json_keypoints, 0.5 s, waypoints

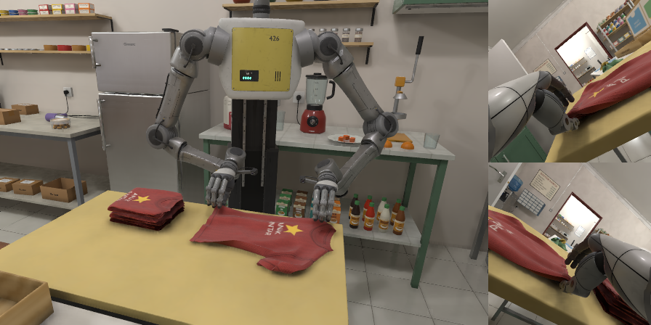R 369 -150 34, 58 -21 -79, 74 -27 62, 36, tips 14 25 134, 25 77 135, 7 77 135, -11 78 131. L 473 144 37, 63 -22 -74, -70 25 -67, 36, tips 14 -25 134, 25 -77 135, 6 -77 135, -11 -77 131. Base. Camera 1266 -140 472, -95 7 -31, 7 100 2
{"right": {"points": [299.4, -125.7, 128.8, 348.4, -142.8, 17.1, 389.8, -157.8, 51.6], "thumb": [14.3, 24.8, 134.0], "index": [24.6, 76.8, 135.1], "middle": [6.7, 77.1, 135.3], "ring": [-11.2, 77.6, 131.3]}, "left": {"points": [397.9, 171.3, 126.4, 454.0, 151.3, 18.6, 493.0, 137.4, 55.8], "thumb": [14.4, -24.9, 133.9], "index": [24.5, -76.9, 135.2], "middle": [6.5, -76.5, 135.1], "ring": [-11.2, -77.0, 131.5]}, "base": [0.0, 0.0, 0.000]}

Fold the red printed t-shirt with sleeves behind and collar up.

{"right": {"points": [278.3, -117.3, 144.4, 320.7, -132.4, 29.7, 364.1, -147.9, 61.4], "thumb": [14.2, 25.1, 133.9], "index": [24.3, 77.1, 135.2], "middle": [6.7, 77.4, 135.2], "ring": [-11.2, 77.7, 131.3]}, "left": {"points": [377.6, 178.5, 142.1, 426.8, 161.4, 30.4, 468.2, 146.4, 65.0], "thumb": [14.2, -25.0, 133.8], "index": [24.4, -77.1, 135.6], "middle": [6.5, -76.9, 135.2], "ring": [-11.2, -77.2, 131.5]}}
